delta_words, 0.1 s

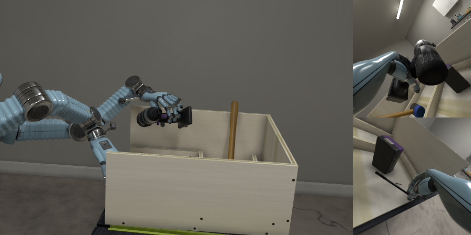R -171 679 1481, 0 99 11, 62 9 -78, 2, tips 16 80 126, 25 97 127, 6 98 127, -11 93 123, -27 95 106. L -6 505 1673, 38 86 -33, -50 49 71, 50, tips 16 -49 128, 24 -112 128, 6 -120 129, -12 -125 123, -28 -120 107. Camera 766, 2 28 96, 100 -6 0

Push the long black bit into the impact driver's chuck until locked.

R right 13 up 18 away 3 tipnear 3 ccw 8 tipright 1 close 2t500506499i499495499m500497499r500499499l500500500 L left 2 up 3 tipaway 0 close 15t499488500i500506498m499510497r500504500l501502501
